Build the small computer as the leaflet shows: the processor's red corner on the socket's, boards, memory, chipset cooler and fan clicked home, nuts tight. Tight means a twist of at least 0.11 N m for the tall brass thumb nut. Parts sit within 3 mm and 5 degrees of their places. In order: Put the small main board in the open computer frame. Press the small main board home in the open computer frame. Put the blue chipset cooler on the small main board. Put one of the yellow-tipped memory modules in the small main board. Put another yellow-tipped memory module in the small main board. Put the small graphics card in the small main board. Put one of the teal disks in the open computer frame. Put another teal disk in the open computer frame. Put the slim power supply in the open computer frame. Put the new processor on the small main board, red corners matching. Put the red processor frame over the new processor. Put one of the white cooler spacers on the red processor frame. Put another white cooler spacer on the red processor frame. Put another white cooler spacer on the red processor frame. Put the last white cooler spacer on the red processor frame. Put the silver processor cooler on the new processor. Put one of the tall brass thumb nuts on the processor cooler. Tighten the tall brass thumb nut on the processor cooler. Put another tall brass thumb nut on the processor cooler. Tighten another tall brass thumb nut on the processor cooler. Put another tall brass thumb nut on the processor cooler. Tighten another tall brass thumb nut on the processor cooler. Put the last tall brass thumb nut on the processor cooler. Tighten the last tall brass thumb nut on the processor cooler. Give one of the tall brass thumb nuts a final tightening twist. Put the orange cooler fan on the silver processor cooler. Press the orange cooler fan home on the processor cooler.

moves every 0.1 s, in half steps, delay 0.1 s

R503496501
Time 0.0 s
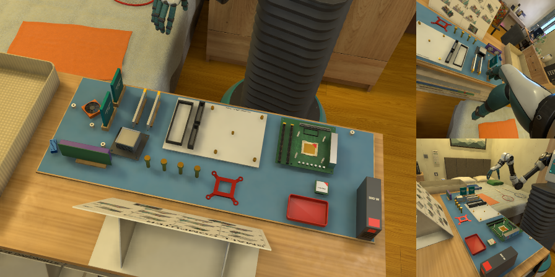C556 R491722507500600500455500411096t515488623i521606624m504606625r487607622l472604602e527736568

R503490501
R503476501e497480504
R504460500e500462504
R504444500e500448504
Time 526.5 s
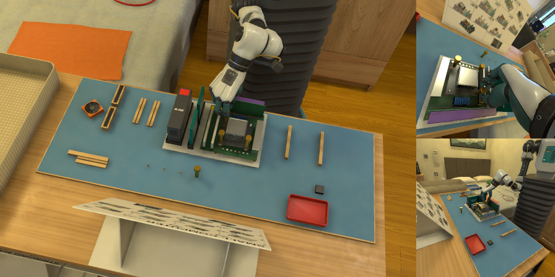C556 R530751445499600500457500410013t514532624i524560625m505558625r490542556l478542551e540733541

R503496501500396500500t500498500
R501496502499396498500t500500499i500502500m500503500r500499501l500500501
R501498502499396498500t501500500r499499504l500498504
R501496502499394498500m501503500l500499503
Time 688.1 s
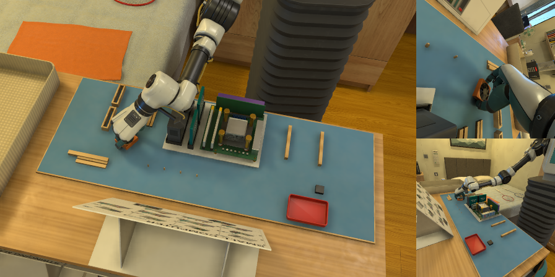C556 R456770428473594523435500424032t514513625i515574625m506545562r490543555l478542551e524712505

R499484503494500494500t500491500i500511500m500499502r500499502l500499501
R499472506490500488500t501493500i500511500m500499506r500498504l501498503
R498470508485498481500t501499500i500507500m500500507r500497505l501498506
R498472508479496475500m500500506r500499506l500500504
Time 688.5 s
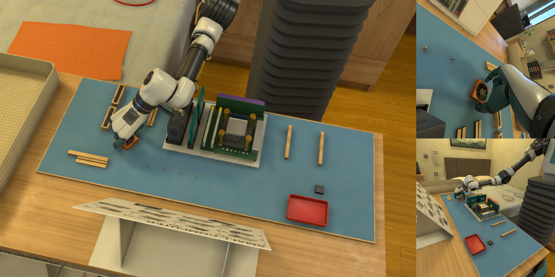C556 R456767428479596518435500424044t514505625i515585626m506544566r490541558l478540553e520712509

R498474508477496472500m500500506l500499502
R498476508478498473500r500501503l500500502
R502480506483498480500m500500503r500500502
R502486503490498488500r500500502
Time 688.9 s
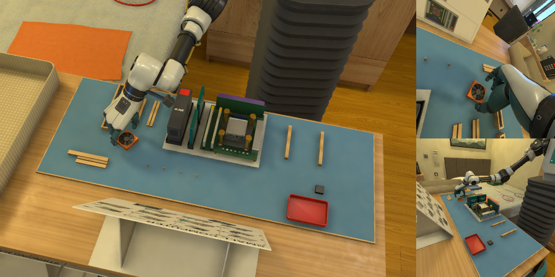C556 R456763429496600504437500422042t515508625i515586626m506544573r490541564l478540557e512711517

R501490502494500494500l500500501
R503494501r500499501
R503496501500500500500
Rl501500501
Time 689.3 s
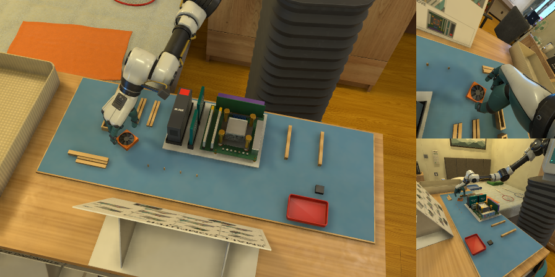C556 R456762429500600500437500422042t515508625i515586626m506544574r490540565l478540558e511711518

R501496502
hold
Rl500499501
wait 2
Ri500501500m500500501
Rt500496501i502506501m499501512
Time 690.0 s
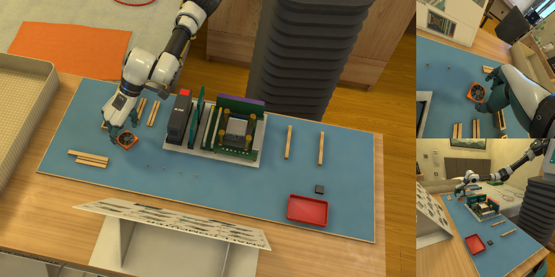C556 R456762429500600500437500422042t515508625i515586626m506544574r490540566l479539560e511710518

Rt500488500i505513500m499509532
Rt500483499i506516499m499537547
Rt500485498i506512499m501559537
Ri504507498m501545517
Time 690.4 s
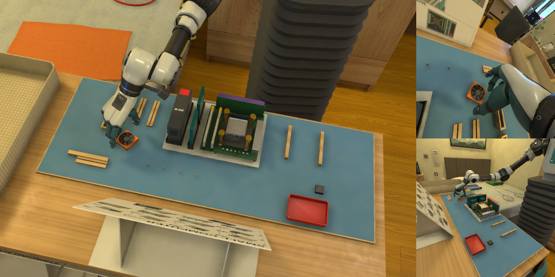C556 R456762429500600500437500422092t515490624i522604625m506589626r490540566l479539560e511710518

Rm501529502
hold
hold
Rt500511502i501491500m500489500
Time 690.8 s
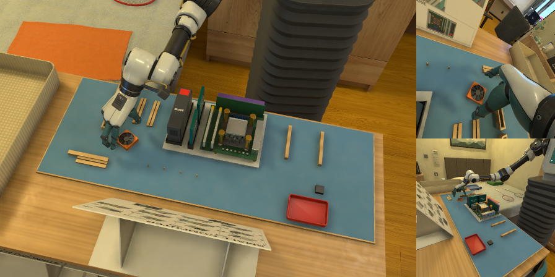C556 R456762429500600500437500422096t515488623i523601626m506606626r490540566l479539560e511710518

Rt500516502m500489500
Ri500491499m500489499
Rt500509499i500492499m500489499
Rt500501500i500499500m500498500l500500499
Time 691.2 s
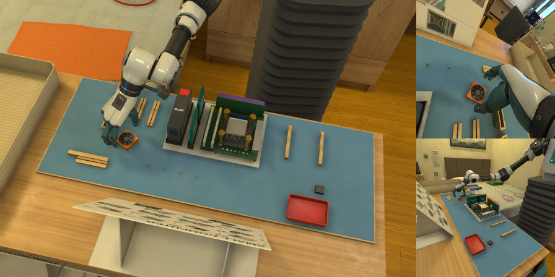C556 R456762429500600500437500422071t515504625i524590625m506591625r490540566l479539560e511710518

Rt501518499i500490500m500490499r500501498l500501498
Rt500507500i500496500m500496500r500501500l500500499
Rt501523497i499488499m500488498r500501498l501500498
Rt499493500i500502500m500501501r500500502l501500501
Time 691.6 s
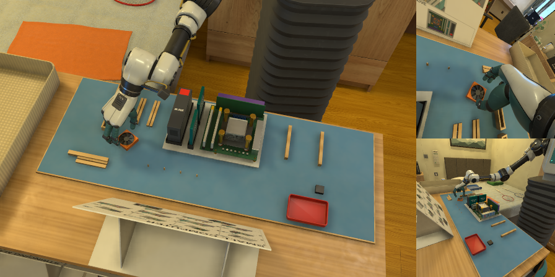C556 R456762429500600500437500422050t516517624i523582625m506583624r490541565l478539558e511710518

hold
hold
hold
hold
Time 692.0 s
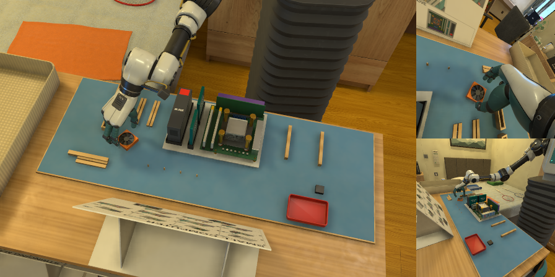C556 R456762429500600500437500422062t514509625i524585625m506585626r490540566l479539560e511710518

hold
R504506502
R505522504
R507530503500498500500
R506524501
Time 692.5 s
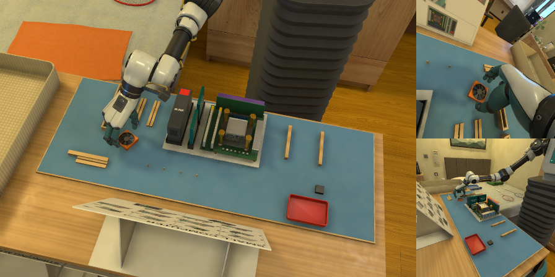C556 R456766429500600500438500422062t514508625i524585625m506585626r490540566l479539560e513711518

R504516502
R501508502
R502502503
hold
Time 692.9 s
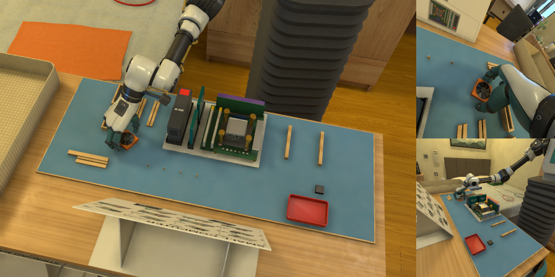C556 R456769429500600500438500422062t514508625i524585625m506585626r490540566l479539560e514712517

hold
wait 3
Rt501504500i500495500m500495500
hold
Rm500495500
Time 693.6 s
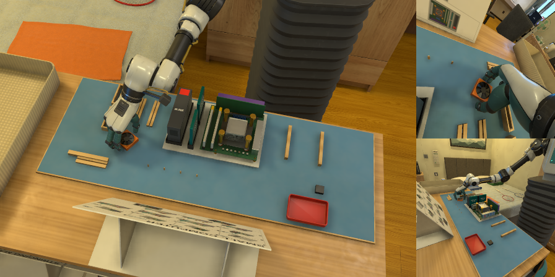C556 R457769429500600500438500422056t515511625i524581626m506582626r490540566l479539560e514712517

Rt500504500i500495500m500495500
Ri500495500m500494500
Rt500504500i500495500m500494500
Rt500499500i500495500m500494500
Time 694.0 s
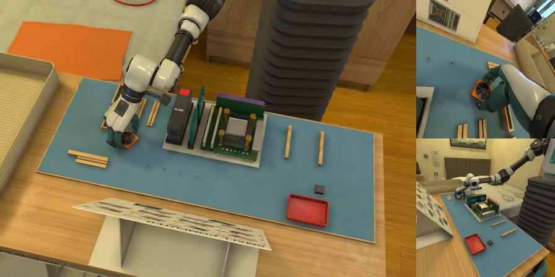C556 R457769429500600500438500422048t515514625i524577626m506576626r490540566l479539560e514712517

Rt500503499i500499499m500499499r500500499
Rt500509499i500498500m500498499r500500498l500500498
Rt501515498i500497499m500497498r500500497
R503490501t501512499m500495499r500500497l501500497
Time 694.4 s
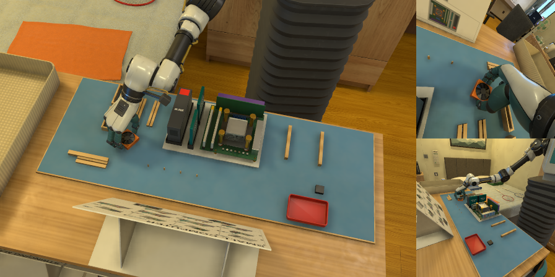C556 R457769429500600500438500422046t515515624i524576625m506576625r490540565l479539558e514712517

R503480501t501512498i499493499m500492498r500500497
R501476502r500500497l501500498
R502484503r500500497l500500498
Rm500493499r500500497l500500498
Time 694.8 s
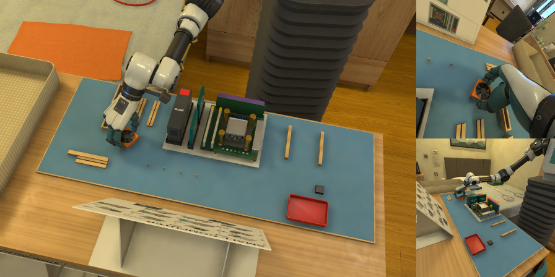C556 R457766429500600500438500422046t515515624i524575625m506575625r490540561l479539555e513711518

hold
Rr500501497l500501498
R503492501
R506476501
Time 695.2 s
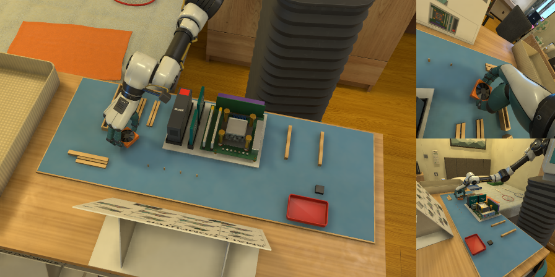C556 R457766429500600500438500422046t515515624i523575625m507575626r491541558l479540553e513711518

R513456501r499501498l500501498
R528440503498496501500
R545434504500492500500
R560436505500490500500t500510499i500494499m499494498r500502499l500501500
